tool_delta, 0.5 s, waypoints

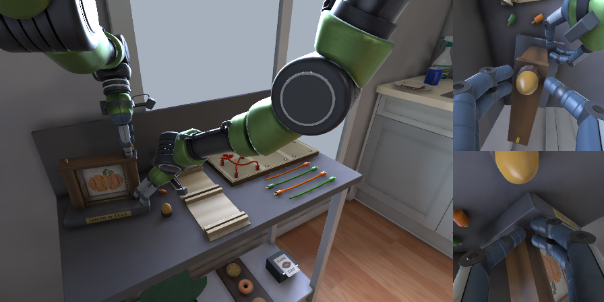R -232 471 592, -62 78 8, -34 -18 -92, 6, tips 0 -12 145, 12 11 147, -12 11 146. L -263 324 619, -6 99 15, 36 16 -92, 38, tips 0 28 145, 12 -27 146, -12 -28 147. Base. Camera 518, 0 48 88, 100 -1 0

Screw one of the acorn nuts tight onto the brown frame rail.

R507500505502501501504t500500500i500508504m500500500 L502497500499476351499t500500500i500500500m500500500 B500500500
